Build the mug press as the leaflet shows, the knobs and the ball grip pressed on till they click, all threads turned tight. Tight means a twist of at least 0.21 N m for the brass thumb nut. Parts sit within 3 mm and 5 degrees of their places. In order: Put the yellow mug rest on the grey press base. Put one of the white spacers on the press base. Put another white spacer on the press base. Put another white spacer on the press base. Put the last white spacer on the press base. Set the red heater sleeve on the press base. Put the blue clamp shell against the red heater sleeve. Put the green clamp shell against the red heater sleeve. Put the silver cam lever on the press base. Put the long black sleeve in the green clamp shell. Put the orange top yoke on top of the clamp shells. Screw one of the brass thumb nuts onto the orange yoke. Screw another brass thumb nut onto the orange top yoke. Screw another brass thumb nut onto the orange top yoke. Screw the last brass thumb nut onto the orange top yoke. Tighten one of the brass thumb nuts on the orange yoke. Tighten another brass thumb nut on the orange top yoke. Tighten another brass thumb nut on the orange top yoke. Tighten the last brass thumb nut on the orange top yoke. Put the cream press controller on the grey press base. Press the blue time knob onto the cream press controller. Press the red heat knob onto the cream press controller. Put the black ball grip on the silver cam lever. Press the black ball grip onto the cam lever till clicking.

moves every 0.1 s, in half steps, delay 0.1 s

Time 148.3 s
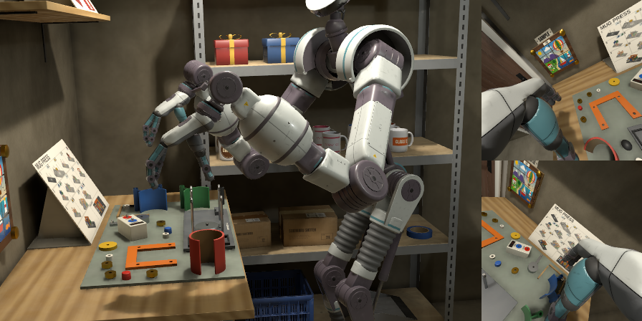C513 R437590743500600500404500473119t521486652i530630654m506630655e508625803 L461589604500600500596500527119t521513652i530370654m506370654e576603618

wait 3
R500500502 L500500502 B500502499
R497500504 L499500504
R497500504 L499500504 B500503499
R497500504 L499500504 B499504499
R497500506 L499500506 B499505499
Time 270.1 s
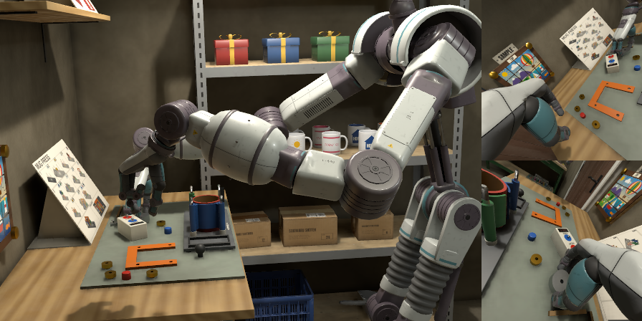C513 R413646716501600507470507405050t522523653i534593655m509593654e525584755 L438602586499600500593501463014t521466653i523417655m509446592e565581542

R533392495500524500500
R552390494500538500500
R569402489498550500500
R577420488498558500500
R582434485498560500500
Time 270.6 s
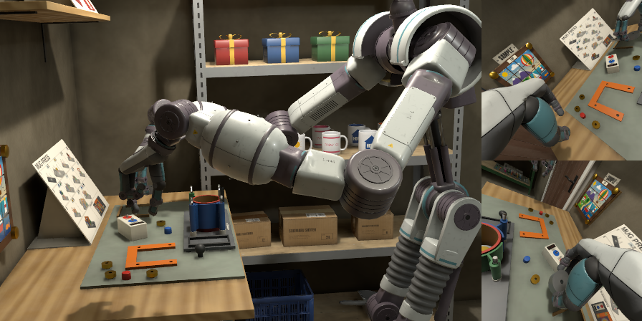C513 R426619714503600506438506422049t521523653i534592655m509593655e539592772 L438602586499600500593501463014t521466653i523417655m509446592e565581542

R582450485498562498500
R582460485498562498500
R582470485500562498500
R582474485500562500500
R582482485500562500500
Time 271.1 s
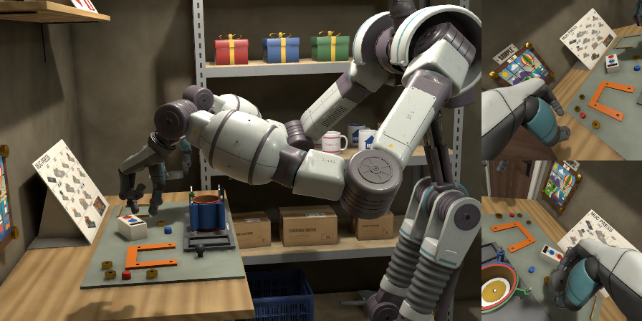C513 R447609710505600502406505466049t521523653i534592655m509593655e553603777 L438602586499600500593501463014t521466653i523417655m509446592e565581542

R582488485500562498500
R582494485500562498500
R582498485502562498500
R582506485503562496500
R580512485501560496500
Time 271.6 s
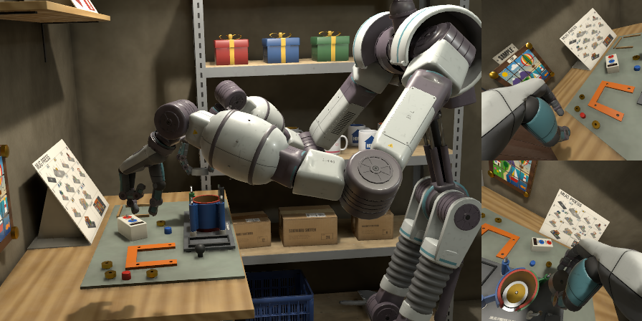C513 R469607707504600499402504521049t521523653i534592655m509593655e562613770 L438602586499600500593501463014t521466653i523417655m509446592e565581542

R565522486502550498500e520528467
R549530488502536498500e493484527
R525526494503520496500e480466549
Re482472534
R500506500
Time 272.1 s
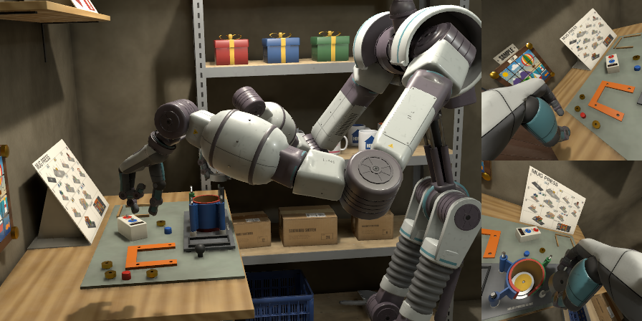C513 R479612705503600498412504548049t521523653i534592655m509593655e563613772 L438602586499600500593501463014t521466653i523417655m509446592e565581541

hold
hold
hold
R498500500502498498500e482478523
R498502500504498499500e467456543
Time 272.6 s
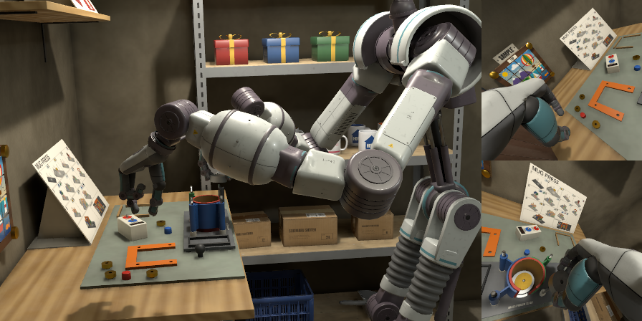C513 R479612704505600498412505548049t521523653i534592655m509593655e562612773 L438602586499600500593501463014t521466653i523417655m509446592e565581542

R498500502506500499500e462446548
R500502500507500497500e465450539
R500500498505500497500e467454531
R500500500505500497500e469456527
R498500500507500497500e470458523
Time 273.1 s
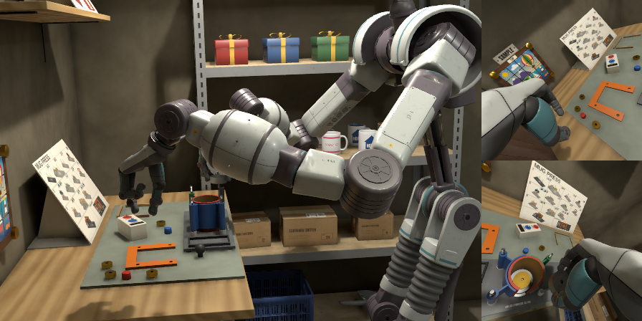C513 R479613704507600504412504547049t521523653i534592655m509593655e552598784 L438603586499600500593501463014t521466653i523417655m509446592e565581542

R496500499e470458519
R498502500504498499500e475464518
R500504500504498499500e479470515
R500506500504500499500e489482506
R500508500e498494502
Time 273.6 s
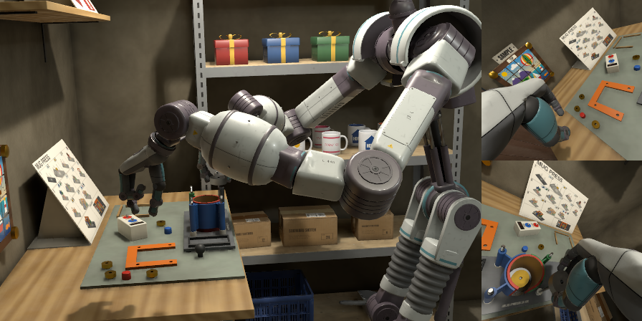C513 R479614705508599508412503547049t521523653i534592655m509593655e546590787 L438602586499600500593501463014t521466653i523417655m509446592e565581541

R502516500e506504503
R502522502
R500534502
R500548500
R500564498
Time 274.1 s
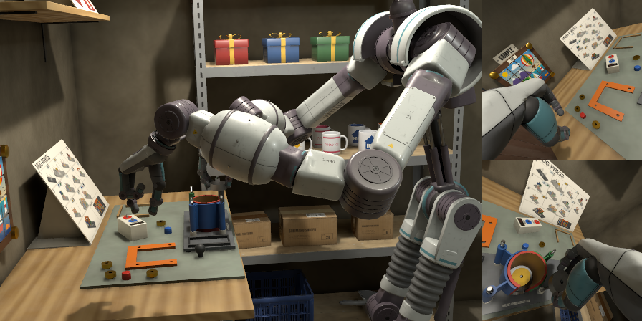C513 R479622705508599509412503547049t521523653i534592655m509593655e549592788 L438602586499600500593501463014t521466653i523417655m509446592e565581542

R500570498
R500572498e520516503
R500566498
R502554500
R502540500
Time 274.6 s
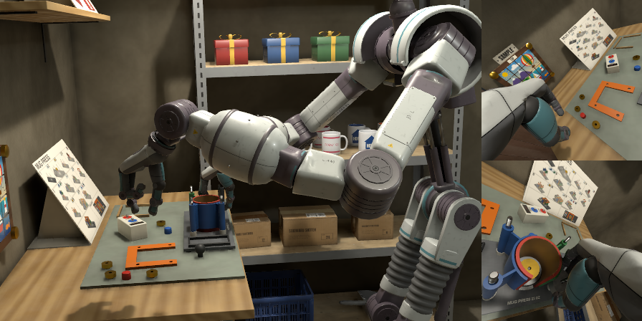C513 R479639704508599509412503547049t521523653i534592655m509593655e554597787 L438602586499600500593501463014t521466653i523417655m509446592e565581542

R500520500
R500508498
hold
hold
Rt500507499i500496499m500496499
R502496500t500502500i500499500m500499500
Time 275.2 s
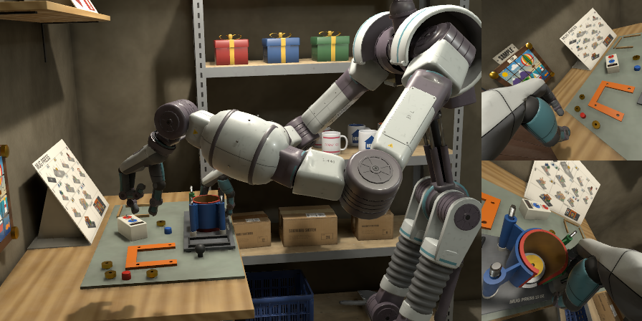C513 R479642704508599509412503547049t521523653i534592655m509593655e555598787 L438602586499600500593501463014t521466653i523417655m509446592e565581542

Rt500499500i500501500m500501500
R500490500
R500470500t500499500i500501500m500501500
R500444500t500499500i500501500
R500418500t500497500i500503500m500503500e475474504
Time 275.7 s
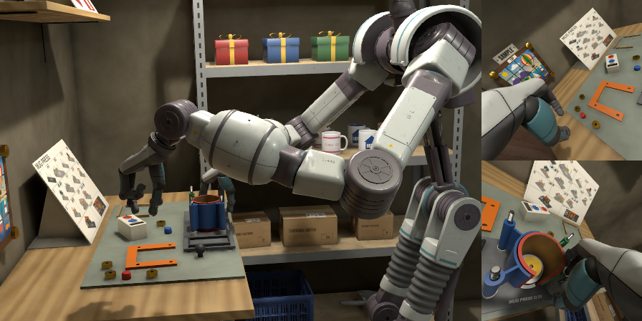C513 R479636704508599509412503547053t521521653i534594655m509594655e553596787 L438602586499600500593501463014t521466653i523417655m509446592e565581542

R498404500t500495500i500506500m500505500e467470503
R498408500e468472499
R500428500e474480496
R498456500
hold
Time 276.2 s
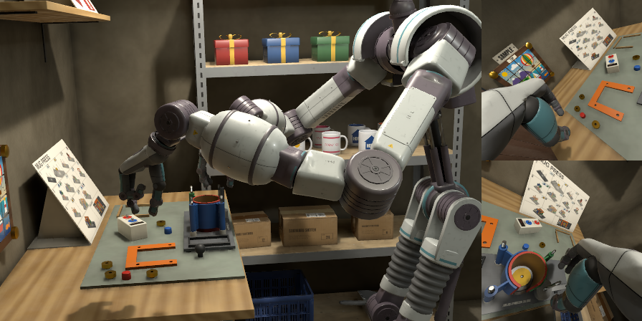C513 R479616704507599508412503547062t521517653i534600655m509599655e547590787 L438602586499600500593501463014t521466653i523417655m509446592e565581542

Ri500499500
R500500500
hold
Re507514493
Re514524486
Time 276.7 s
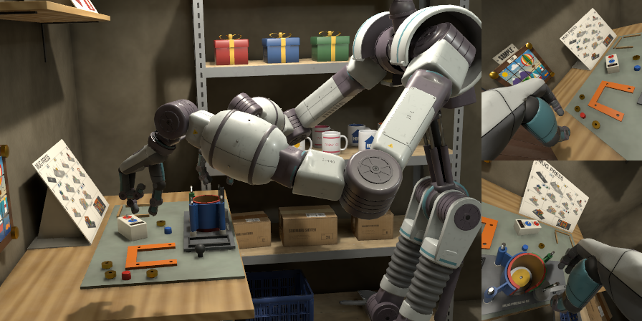C513 R479616704508599508412503547063t521516653i534599655m509599655e547591787 L438602586499600500593501463014t521466653i523417655m509446592e565581542

hold
hold
hold
R499502504t500501500m500499500
R499500520495496505500t500504500i500496500m500496500
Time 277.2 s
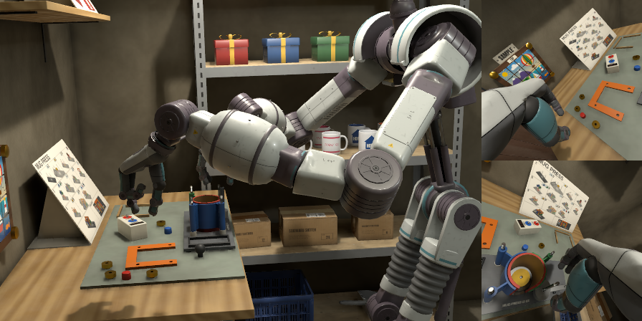C513 R479616705508599509412503547062t521516653i534599655m509599655e549593786 L438602586499600500593501463014t521466653i523417655m509446592e565581542

R498500538490494509500t500505500i500495500m500494500
R500500551488492512500t500505500i500495500
R500498547488494510500t500502500i500498500m500499500
R501498529493496507500t500506499i500496499m500497499
Rt500501500i500499500m500499500
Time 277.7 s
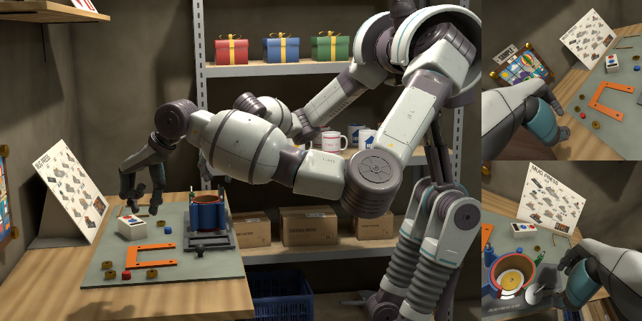C513 R478616714500600501410500543050t521522653i534593655m509593655e559591799 L439602586499600500593501463014t521466653i523417655m509446592e565581542

hold
Ri500501500m500501500
hold
Re511526484
Re524552467
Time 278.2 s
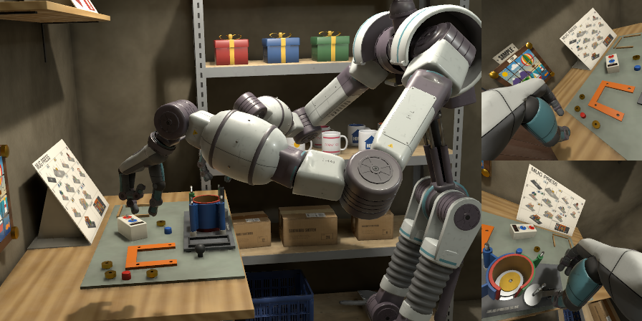C513 R478616714500600501409499542050t521523653i534593655m509593654e559592798 L438602586499600500593501463014t521466653i523417655m509446592e565581542

Re532566455
R498500500e532564451
Re533562447
R500502500e534560443
Re532558438
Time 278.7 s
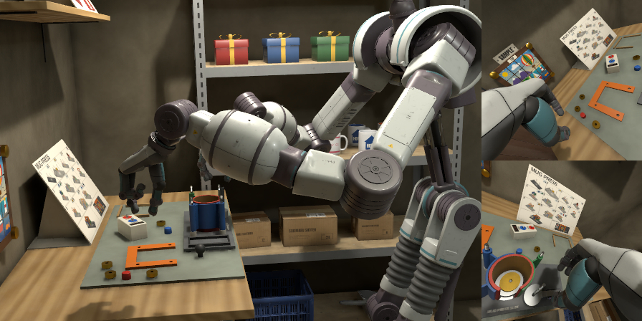C513 R478616714500600500409500542050t521522653i534593655m509593654e568608785 L438602586499600500593501463014t521466653i523417655m509446592e565581541

Re533556435
Re534554431
Re532550426
Re531546424
Re531544422
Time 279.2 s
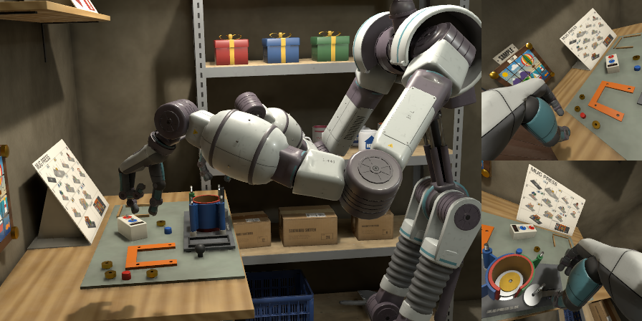C513 R478616714500600500409500542050t521522653i534593655m509593654e576622767 L438602586499600500593501463014t521466653i523417655m509446592e565581542

Re529538420
R500500500e520526442
hold
hold
hold
